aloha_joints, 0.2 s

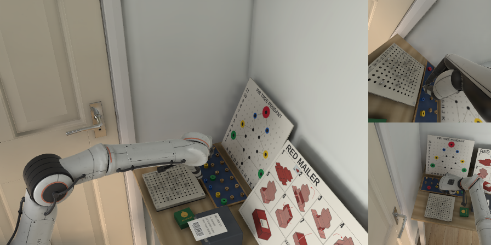R joints 23 14 93 28 61 -114, 685 -126 69, 24 -12 -96, 67 74 8, 0, tips 22 53 176, 23 75 179, 9 63 91, -14 61 81, -31 58 74. Torso joints 278. Base. Camera -246 -789 1169, 63 48 -61, 60 -80 -2
[0.405, 0.252, 1.623, 0.495, 1.068, -1.984, 0.00, 0.022, 0.053, 0.176, 0.023, 0.075, 0.179, 0.009, 0.063, 0.091, -0.014, 0.061, 0.081, -0.031, 0.058, 0.074, 0.278, 0.000, 0.000, 0.000]

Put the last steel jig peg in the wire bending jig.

[0.380, 0.249, 1.645, 0.498, 1.110, -2.050, 0.00, 0.022, 0.059, 0.174, 0.024, 0.070, 0.177, 0.009, 0.063, 0.092, -0.014, 0.061, 0.081, -0.030, 0.058, 0.075, 0.278, 0.000, 0.000, 0.000]
